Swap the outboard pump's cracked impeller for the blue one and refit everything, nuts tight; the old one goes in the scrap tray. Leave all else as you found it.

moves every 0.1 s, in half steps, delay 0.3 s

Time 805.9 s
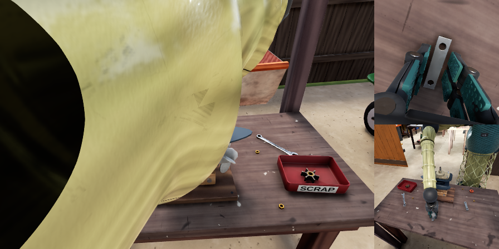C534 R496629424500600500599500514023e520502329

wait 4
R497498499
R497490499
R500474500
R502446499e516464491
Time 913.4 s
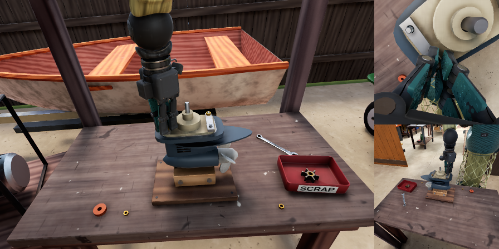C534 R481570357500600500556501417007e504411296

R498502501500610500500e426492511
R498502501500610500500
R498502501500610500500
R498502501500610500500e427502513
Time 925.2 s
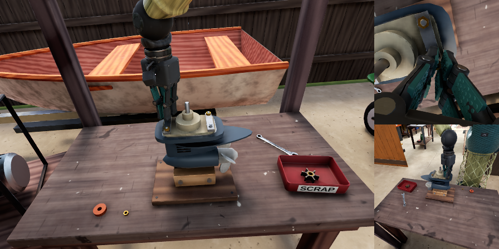C534 R481568372500600500418500557007e544443296

R500504500500610500500
R500504500500610500500e453460510
R500504500500608500500
R498504501500608500500e442458511
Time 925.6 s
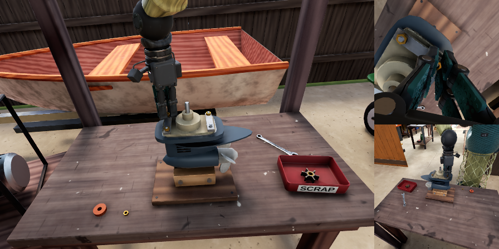C534 R481568372500600500472500596007e538437297

R498504501500610500500
R498504501500610500500e431460511
R500504500500610500500
R500502500499608498500e424464512
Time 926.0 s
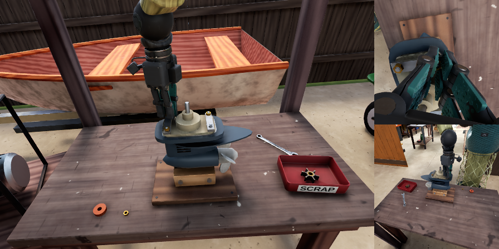C534 R481568372500600500550500587007e527428298

R500502500499608498500
R498502501500608500500
R498502501499608498500e418474513
R498502501499608498500
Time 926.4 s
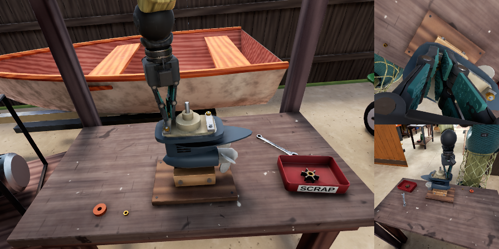C534 R481568372500600500598500522007e512420300

R500502500500608500500
R500502500500608500500
R498502501499608498500e420492512
R498502501499608498500
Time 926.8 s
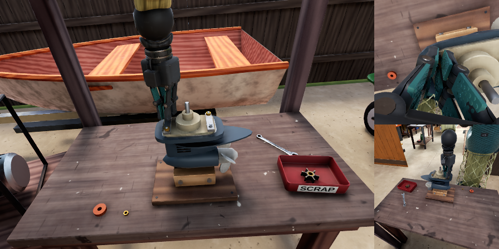C534 R481568372500600500583500444007e495414302

R498502501500608500500
R498502501500608500500
R498502501500606500500
R498502501499606498500e421508510
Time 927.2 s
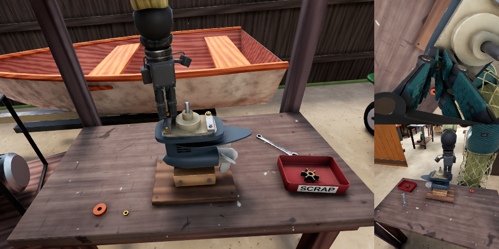C534 R481568372500600500516500401007e479412304

R498502501499600498500
R498502501500562500500
R498502501502522499500
hold
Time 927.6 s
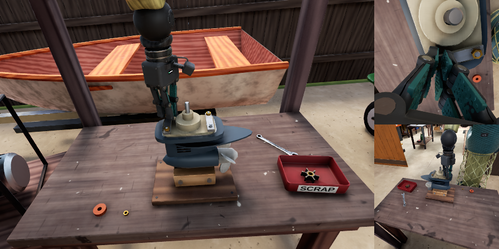C534 R481568372500600500440500420007e462412306

R498502501500498500500
hold
R498502501500498500511
hold
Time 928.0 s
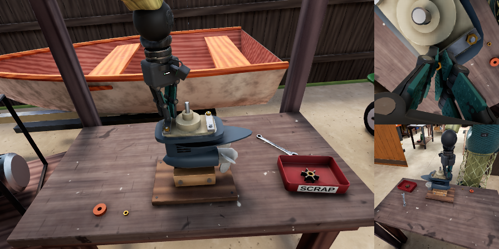C534 R481568372500600501419500441007e456413306

hold
hold
R500496500500492500500
R500492500500454500500
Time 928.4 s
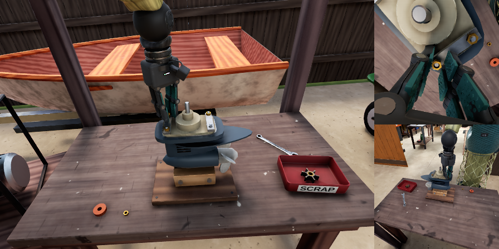C534 R481569372500600500420500441018e456413306

R500488500500412500500
R500488500500392500500
R498490501500390500500e579490486
R496494500500388500500e583496488
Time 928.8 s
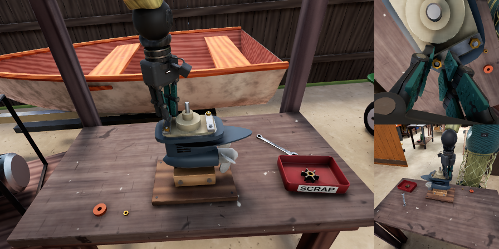C534 R481568372500600500436500423018e459412306

R497498499500388500500
R500500500499390498500
R500500500499392498500e582510491
R498500501500392500500
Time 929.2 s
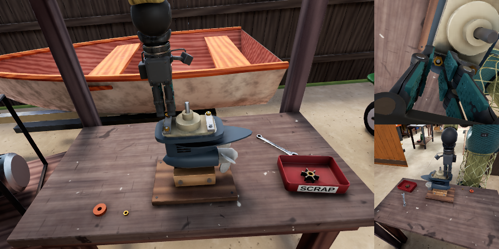C534 R480566372500600501515501401018e475410303

R500500500498390501500
R502500499498390501500
R499500498500390500500
R497500499500392500500e581530489
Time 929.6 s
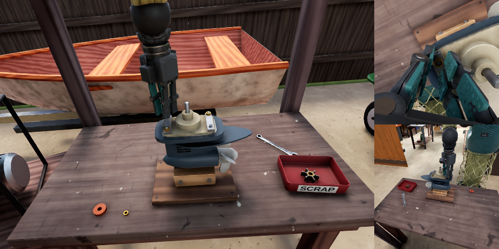C534 R480566372500600501583500444018e492412301

R497500499500390500500
R500502500500390500500
R500500500500390500500
R498500501500390500500e576548488
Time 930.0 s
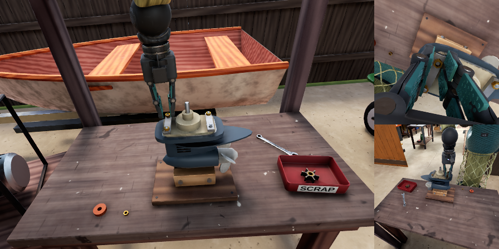C534 R480566372501600500597499524018e510417300

R500500500500390500500
R502500499498390501500
R500500500498390501500e555546492
R497504499500390500500
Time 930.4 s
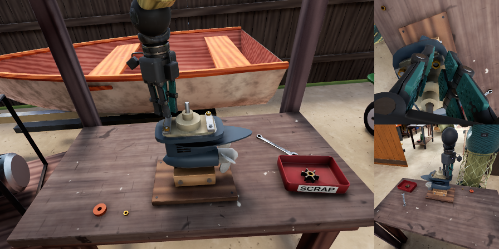C534 R480566372500600501547499588018e526426298

R499508498500390500500e545546495
R501510497500392500500e542546497
R502512499500396500500e538542495
R500512500500412500500
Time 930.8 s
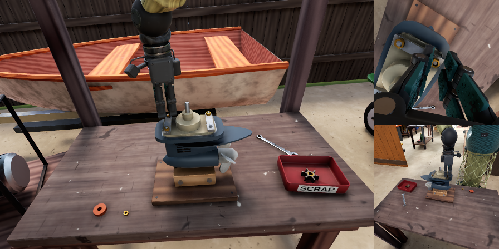C534 R480567372500600500467500594018e538436296

R500510500500432500481
R498504501500462500500
R499502498
hold
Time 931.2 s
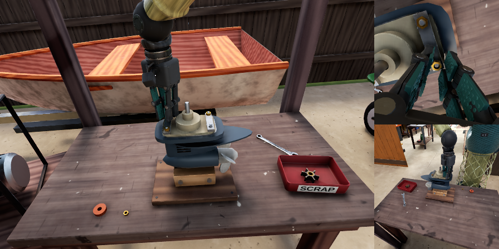C534 R481569372500600500413500549018e546445296

R500500500500504500500
R500500500500522500500
R500500500500546500500e492490502
R498500501500574500500
